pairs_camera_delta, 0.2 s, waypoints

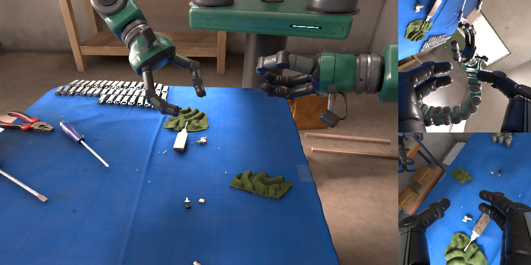R -26 -65 560, 60 79 -9, -79 57 -23, 46, tips 0 -32 145, 12 31 147, -12 31 146. L 103 -98 498, -92 -6 39, -37 -21 -90, 34, tips 0 26 130, 12 -25 130, -12 -25 131. Camera 1088, -2 -82 -57

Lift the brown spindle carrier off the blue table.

R: position x=-4 y=+6 z=+6 rotation rx=+7.6 ry=+1.0 rz=+7.2 grip=+1 thumb thumb_x=+0 thumb_y=-1 thumb_z=+0 index index_x=+0 index_y=+1 index_z=-1 middle middle_x=+0 middle_y=+1 middle_z=+0 | L: position x=+4 y=-1 z=+1 rotation rx=+6.6 ry=+0.5 rz=-1.8 grip=+1 thumb thumb_x=+0 thumb_y=+1 thumb_z=+1 index index_x=+0 index_y=-1 index_z=+0 middle middle_x=+0 middle_y=-1 middle_z=+0
